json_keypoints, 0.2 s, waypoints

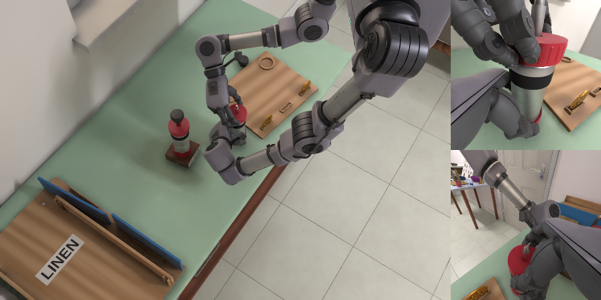R 336 0 147, -49 11 -87, 23 97 0, 60, tips 15 6 124, 24 81 125, 5 83 125, -11 40 66, -27 38 59. L 332 -3 21, -55 -33 -77, -52 85 0, 54, tips 14 -12 124, 23 -80 126, 5 -82 125, -12 -43 56, -28 -40 51. Base. Camera 377 876 1419, 0 -51 -86, -100 1 -1
{"right": {"points": [394.5, -13.5, 250.4, 326.8, -39.1, 146.7, 345.0, 39.0, 146.5], "thumb": [15.0, 6.4, 124.5], "index": [23.5, 80.5, 125.5], "middle": [5.0, 82.8, 125.4], "ring": [-11.3, 39.9, 66.3], "little": [-27.0, 37.6, 59.4]}, "left": {"points": [398.1, 37.3, 113.3, 313.0, 28.9, 21.3, 351.4, -34.2, 21.3], "thumb": [14.4, -12.3, 124.5], "index": [23.5, -79.9, 125.5], "middle": [5.0, -82.4, 125.4], "ring": [-11.7, -42.6, 56.2], "little": [-27.7, -39.9, 50.6]}, "base": [0.0, 0.0, 0.000]}

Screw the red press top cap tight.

{"right": {"points": [368.3, -50.0, 249.1, 308.4, -18.1, 145.4, 359.4, 16.8, 145.1], "thumb": [15.9, 27.3, 123.0], "index": [23.1, 73.4, 125.1], "middle": [5.0, 73.5, 123.8], "ring": [-11.3, 39.9, 63.2], "little": [-27.0, 37.6, 57.4]}, "left": {"points": [356.3, 70.3, 112.3, 303.2, 6.5, 20.8, 358.6, -12.8, 20.8], "thumb": [16.9, -40.7, 118.8], "index": [22.5, -64.0, 122.6], "middle": [5.0, -67.8, 123.0], "ring": [-11.6, -42.6, 56.1], "little": [-27.6, -39.9, 50.9]}, "base": [0.1, 0.6, 0.000]}
